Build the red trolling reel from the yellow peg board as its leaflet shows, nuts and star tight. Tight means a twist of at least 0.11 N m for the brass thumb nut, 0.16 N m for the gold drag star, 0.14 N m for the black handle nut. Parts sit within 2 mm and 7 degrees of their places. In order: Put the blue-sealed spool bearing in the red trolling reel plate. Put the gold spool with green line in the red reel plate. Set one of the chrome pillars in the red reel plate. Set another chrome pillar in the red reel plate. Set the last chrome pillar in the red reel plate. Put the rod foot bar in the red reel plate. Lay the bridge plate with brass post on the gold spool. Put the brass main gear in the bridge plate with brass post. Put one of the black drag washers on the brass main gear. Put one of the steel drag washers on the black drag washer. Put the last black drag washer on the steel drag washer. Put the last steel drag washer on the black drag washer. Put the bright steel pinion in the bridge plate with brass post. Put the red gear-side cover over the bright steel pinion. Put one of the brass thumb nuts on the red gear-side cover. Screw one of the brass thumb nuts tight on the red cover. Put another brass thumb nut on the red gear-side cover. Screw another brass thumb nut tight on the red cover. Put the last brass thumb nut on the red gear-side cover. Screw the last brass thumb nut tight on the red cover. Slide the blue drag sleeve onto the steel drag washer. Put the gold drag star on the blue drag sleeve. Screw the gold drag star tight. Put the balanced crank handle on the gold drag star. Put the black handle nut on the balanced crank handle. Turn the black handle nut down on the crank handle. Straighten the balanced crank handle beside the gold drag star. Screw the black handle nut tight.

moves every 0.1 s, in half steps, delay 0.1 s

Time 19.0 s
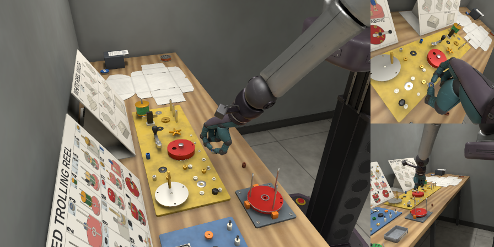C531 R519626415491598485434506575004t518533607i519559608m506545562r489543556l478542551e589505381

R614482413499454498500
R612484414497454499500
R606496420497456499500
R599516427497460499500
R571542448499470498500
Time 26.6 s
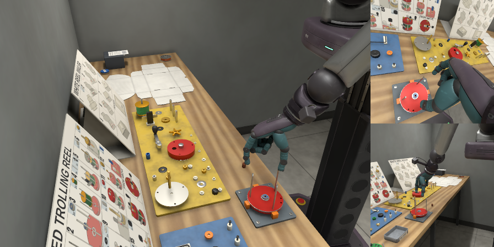C531 R545619397499598482409507541043t515507624i515588625m506543574r490540566l479539559e618492382

R418500608t500513500i500488500e354494517
R413500612504500500500t500510500i500488500
R413500612504500500500t500508500i500488500
R414500614504500500500t500508500i500488500
R414500614504500500500t500502499i500496499
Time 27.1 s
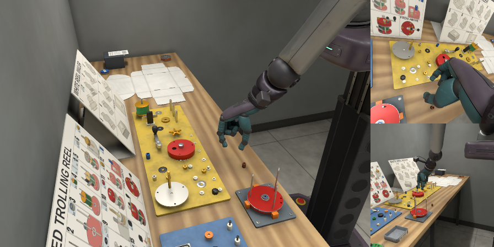C531 R528619418500599485409506541015t515525624i515568625m506543574r490540566l479539559e588490386

R413498615505500501500t501516495i502484495m500500498r500500498l500500499
R412498613505500501500t500501500i500498500m500501500r500499500l500500501e384506572
R414500614t501514496i502485496m500500499r500500499l500500499e394508575
R414500614504500500500t500495502i499506502m500500501r500500501l500500501
R414500614504500500500t501505499i501495499m500499500r500501500l500500499
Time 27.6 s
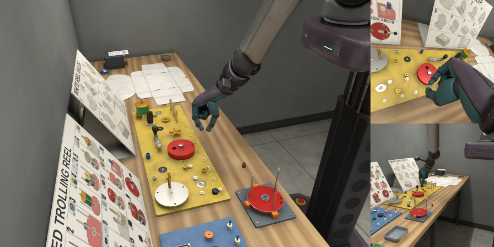C531 R510619441500599489409505541000t516538622i517553623m506544573r490540565l479539559e562491400

R413498615505500501500t499493503i498509503m500500501r500500501l500500501
R413498615505500501500
R414500614505500501500
R413500612504500500500e435506609
R413500612504500500500i500501500e441510612
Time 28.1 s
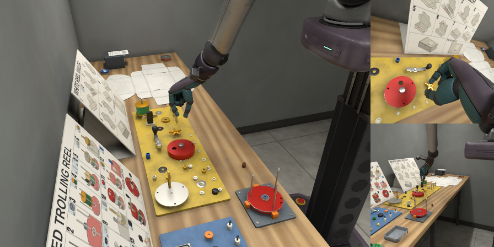C531 R491619465500600492409503541006t515531625i515562625m506544574r490540566l478539560e543491421

R412498613504500500500
R413498615505500501500
R414498614505500501500
R414500614505500501500
R413500612
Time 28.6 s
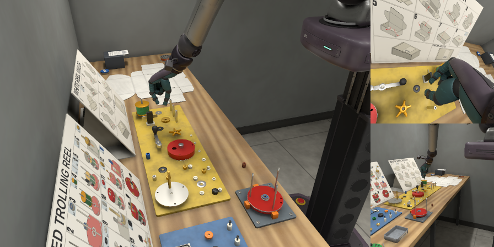C531 R473620488501600496409502540007t515531625i515562625m506544574r490540566l478539560e532493445

R413500612505500501500
R418498608
R424498599505500501500
R441502580
R459508557
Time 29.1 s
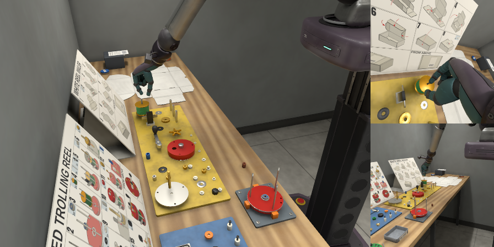C531 R456620510501600499408501540007t515531625i515562625m506544574r490540566l478539560e530497478

R481510530
hold
hold
hold
hold
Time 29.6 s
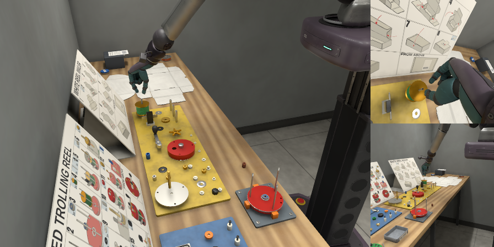C531 R452622515500600500409501540007t515531625i515562625m506544574r490540566l478539560e532502491

R502498499
R502500499
R502514499
R502530496
R504542495
R503544498
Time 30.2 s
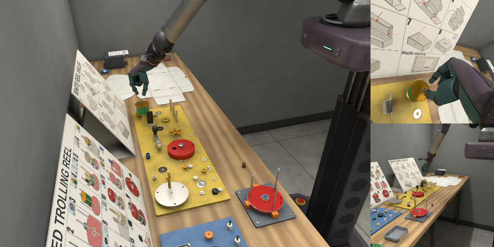C531 R452625515500600499409501540007t515531625i515562625m506544574r490540566l478539560e531503490

R503536498
R503526498
R502514499
hold
hold
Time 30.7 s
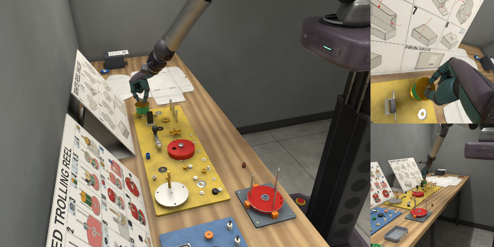C531 R452631515500600499408500540007t515531625i515562625m506544574r490540566l478539560e530510487

hold
hold
hold
R503498498
R505498497
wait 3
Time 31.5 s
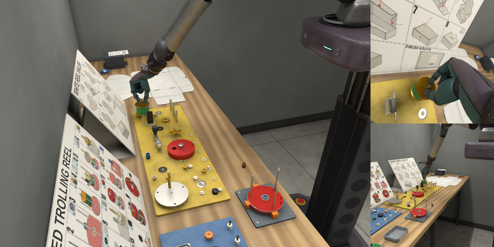C531 R452631514500600500409500540007t515531625i515562625m506544574r490540566l478539560e529510487

Rt500506500i500495500
hold
Rt500506500i501495500
Rt500506500i501495500
Rt500505500i501495500
Rt500502499
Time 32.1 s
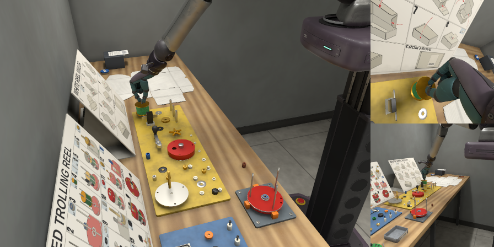C531 R452631514500600500409500540000t515537625i516557626m506544574r490540566l478539560e529510487

Rt501506498i501495498m500500499r500500499l501500499
Rt501510496i501491496m500500497r500500497l501500497
Rt501512496i501490496
Rt501512496m500500497r500500497l501500497
Rt501510497i501491497m500500497r500500497l501500497
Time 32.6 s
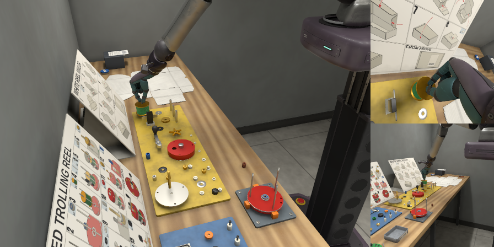C531 R452631514500600499409500540000t515539624i516555625m506544572r490540564l479539557e529510487

Rt501506498i501494498m500500497r500500497
Rt501505499i501495499m500500497r500500497l500500498
Rm500500497r500501499l499501499
Rm500500499
R502494499t501506498i501495498
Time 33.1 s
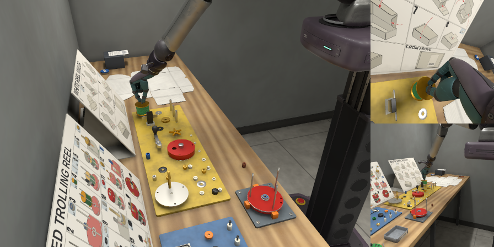C531 R452631514500600500409500540000t515539625i516555626m506544567r490540560l479540554e529510487

R502486499
R502476499
R503468501
R504462500
R504452500i500494498
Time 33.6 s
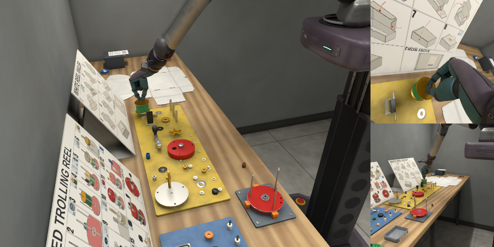C531 R452628514500600500409500540000t515539625i517555626m506544567r490541560l478540554e530507487

R504432495t501507498i500493498
R507408491t501508497i501492497m500500499r499501499
R514386485t502509497i502491497m500500498r499501498l500501499e535406507
R523374472500502500500t502510497i502490497m500500497l500501498e543392498
R534372459t502511496i502490496r500501498e548386478
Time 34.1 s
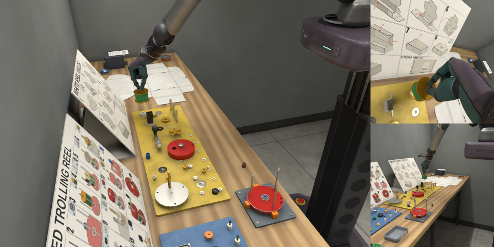C531 R453614514500600500409500541000t515539624i516555626m507544566r490542559l478541554e534494488

R546380444500504500500m500501498r500501498l500501498e548388455
R557394428500506500500e547394427
R568412415m500501499e544406399
R577434403501508497500e542422375
R583454397501508497500e539440355
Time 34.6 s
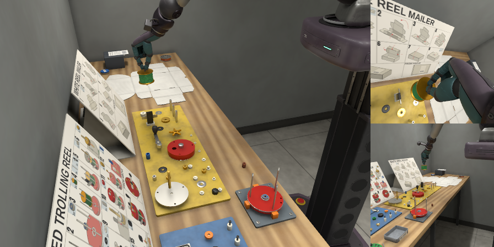C531 R462591502499600500410500543000t515540624i517555625m507545563r490542557l478542551e543472477

R587472392499510498500e539460344
R589488391500508500500e542478337
R589498391500508500500e549494336
R590504393500508500500
R590506393500510500500
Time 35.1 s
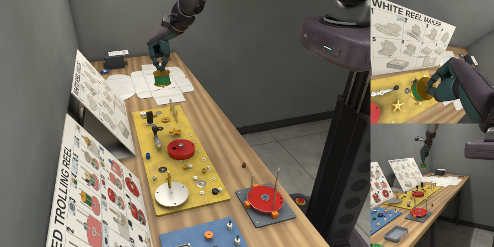C531 R479585480500600500412500548000t515540624i517555625m507545563r490542556l478542551e552463444

R590508393500510500500
R589510391500508500500
R589510391502508499500
R589510391501508497500t503510497r500501499
R590510393499508498500
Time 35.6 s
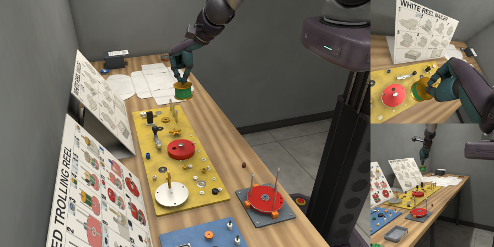C531 R497587457500600500416500554000t515540624i517555625m507545563r490542556l478542551e567466416

R590510393499508498500
R591510394500508500500e602504444
R590510393500508500500
R590510393500508500500
R588510394500508500500
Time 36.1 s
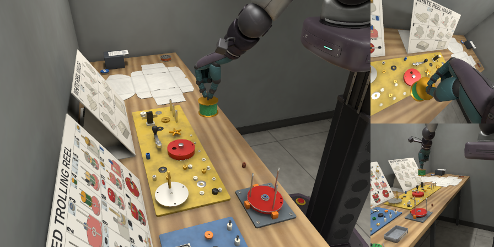C531 R515589434500600500419500559000t515539624i517554625m507545563r490543556l478542551e588467401

R588510394499510498500
R588512394499508498500
R588516394499508498500
R584524399500508500500
R578536404500508500500
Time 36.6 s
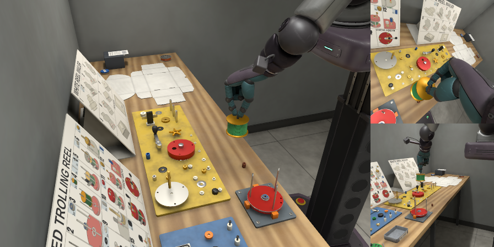C531 R533592412500600500423500564000t515539624i517554625m507545563r490543556l478542551e606468396

R569552417500506500500e537542468
R557566431499506498500
R545578447
R534584463
R523588477500502500500
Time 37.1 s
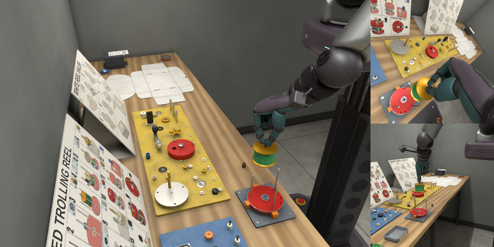C531 R546603395500600500426500567000t515539624i517554625m507545563r490543556l478542551e614476389

R513588487
R506582494
R502568499
R501550502
hold
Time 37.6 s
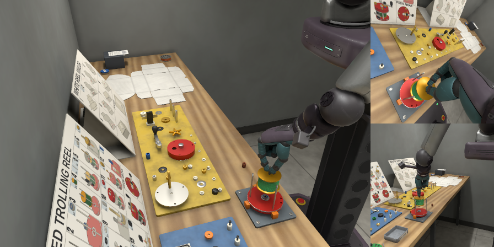C531 R549621391500600500427500568000t515539624i517554625m507545563r490543556l478542551e615492382

hold
hold
hold
hold
hold
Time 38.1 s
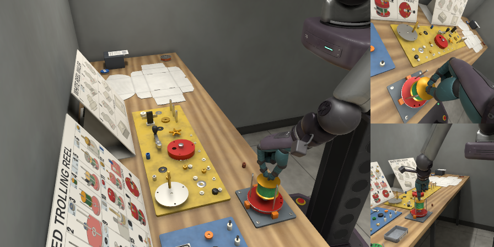C531 R549624391500600500427500568000t515539624i517554625m507545563r490543556l478542551e614496380

R499498503
hold
hold
R499498503
R499498503503500501500
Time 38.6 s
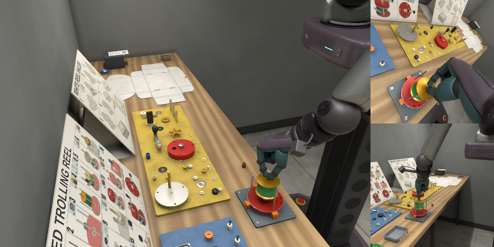C531 R549624391500600500427500568000t515539624i517554625m507545563r490543556l478542551e614496380

R499498503505500501500
R499500503507500503500t504511497
hold
hold
R501498502
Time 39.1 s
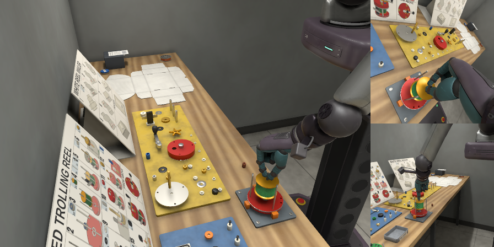C531 R549625391499600503427497568000t517539625i517554625m507545563r490543556l478542551e615497380

Rt501510496
hold
hold
R501498502501500497500
R501496502500500496500
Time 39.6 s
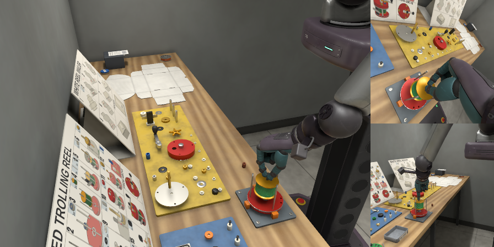C531 R549625391499600503427497568000t518540624i517554625m507545563r490543556l478542551e615497380

R503496501500500493500
R502496499500500493500t500510497
hold
hold
hold
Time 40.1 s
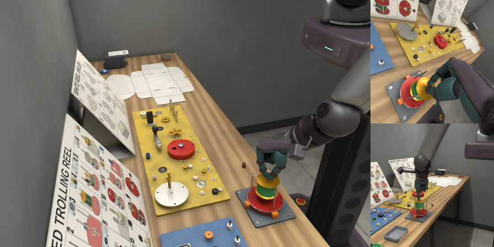C531 R549624391503600504427499568000t517540624i517554625m507545563r490543556l478542551e612495380

R502500503
R502504503
R502504503501500502500
R501504502
R501502502
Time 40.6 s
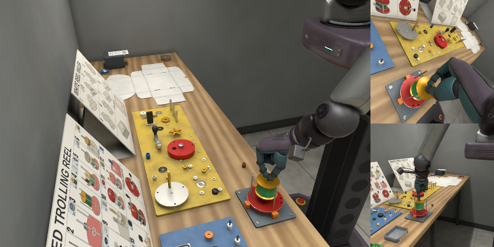C531 R549625391503600504427499568000t517540625i517554625m507545563r490543556l478542551e612496380

R499504503t499510497
hold
R501504502
hold
hold
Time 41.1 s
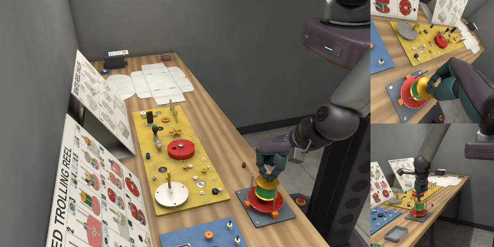C531 R549626391502600504427499568000t515541624i517554625m507545563r490543556l478542551e612497380

R502500503t501507497
hold
hold
hold
hold
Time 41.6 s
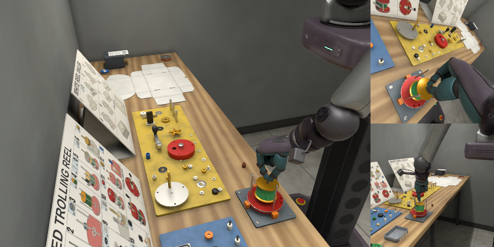C531 R549626391502600504427499568000t515542624i518552624m507545563r490543556l478542551e612497380

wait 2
R501500502t501507498i500494498r500500501l501499501
Rt501500499i499501500m500500502r500499502l501498503
Rt501492501i499508501m500499506r500499505l501498506
Rt501490501i499510501m500499506r500498505l501498507
Rl500499505
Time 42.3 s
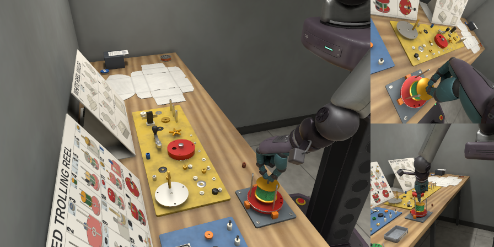C531 R549626391502600504427499568000t515538624i516556625m507544567r490542560l479540555e612498380

Rt500496500m500500502r500500502
Rm500500502r500500502l500500501
Rm500500502r500500502
Rm500500502r500500502
Rm500500502r500500502
hold
Rm500500502r500499501
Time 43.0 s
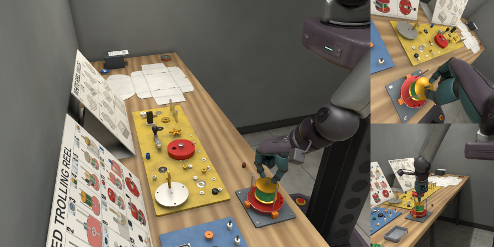C531 R549627391502600504427499568007t515532624i516562626m507544573r490541565l478539559e612498380

Rr500499501
hold
Rt500499500i500501500
R502490503
R500480504
R493470516500498500500
R484468531500494500500
R466478560500486500500
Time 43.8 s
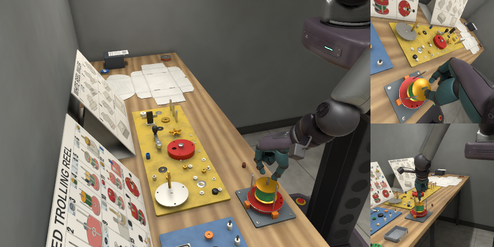C531 R549623392502600504426499567008t515531624i516563626m507544574r490540566l478539559e612495380

R451490590498480501500
R438498611498474501500
R432502624498472501500
R430504628498470501500
R429504631498470501500
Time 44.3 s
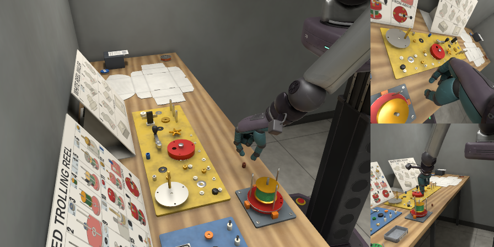C531 R538622411501600504417499555008t515531624i516563626m507544574r490540566l478539559e608496380

R430504628498470501500e443586487
R430504628498470501500e437604491
R430504628498470501500e427618499
R430504628498470501500e410622510
R431504630498470501500e397622527
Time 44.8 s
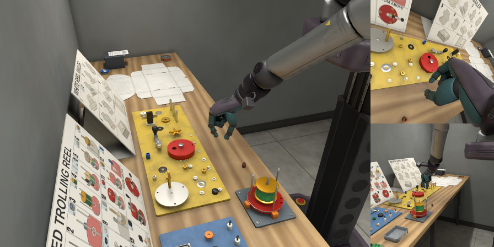C531 R522623438501600503407500536008t515531624i516563626m507544574r490540566l478539559e595514378

R430504628497470502500e384616544
R430506628497470502500e376612562
R430506628496470500500e372602579
R430506628497470499500e373592595
R431504630498470501500e376580609
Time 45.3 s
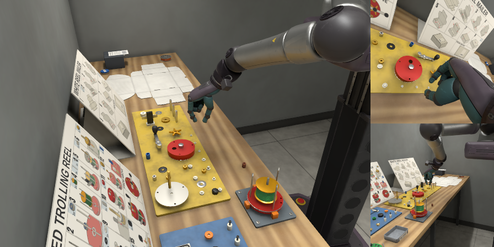C531 R507625464500600502401500515008t515531624i516563626m507544574r490540566l478539559e571537387

R430504628498470501500e384568618
R430504628498470501500e391558630
R434504623498470501500e404546632
R441506615498474501500e420536627
R455510588498480501500e445528603
